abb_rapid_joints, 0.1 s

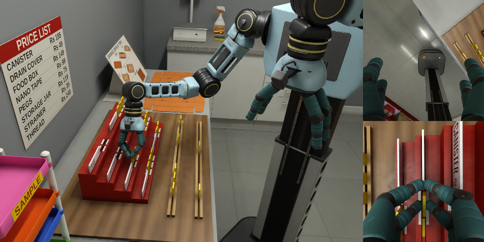R joints 15 22 13 80 37 -87 35, 519 -383 130, 30 25 -92, 64 -76 0, 0, tips 19 -6 131, 19 7 131, -19 10 131, -19 -8 131. L joints 118 25 -104 70 -65 97 -46, 539 134 491, 0 0 -100, 0 -100 0, 112, tips 19 66 131, 19 -66 131, -19 -66 131, -19 66 131. Torso joints 906. Base. Camera 1027 304 774, -64 -57 -51, -68 73 4
T_ROB_R: MoveAbsJ [14.6,22.5,12.9,80.3,36.9,-86.6,35.1], vmax, fine, tool0;
T_ROB_R: g_MoveTo 0.0;
T_ROB_R: Set_thumb [18.6,-5.7,130.5];
T_ROB_R: Set_index [18.6,7.4,130.7];
T_ROB_R: Set_middle [-18.6,9.7,131.4];
T_ROB_R: Set_ring [-18.6,-7.6,131.4];
T_ROB_L: MoveAbsJ [118.4,24.6,-103.7,70.4,-65.5,97.5,-45.8], vmax, fine, tool0;
T_ROB_L: g_MoveTo 111.7;
T_ROB_L: Set_thumb [18.6,66.1,131.0];
T_ROB_L: Set_index [18.6,-66.1,131.0];
T_ROB_L: Set_middle [-18.6,-66.1,131.0];
T_ROB_L: Set_ring [-18.6,66.1,131.0];
Set_torso [906.0];
Set_base [0.0,0.0,0.0];

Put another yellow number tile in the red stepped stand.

T_ROB_R: MoveAbsJ [14.3,22.4,13.0,80.2,36.9,-86.3,35.0], vmax, fine, tool0;
T_ROB_R: Set_thumb [18.6,-3.3,129.6];
T_ROB_R: Set_index [18.6,3.5,128.8];
T_ROB_R: Set_middle [-18.6,4.1,129.3];
T_ROB_R: Set_ring [-18.6,-2.2,129.2];
Set_base [-0.2,0.0,0.0];
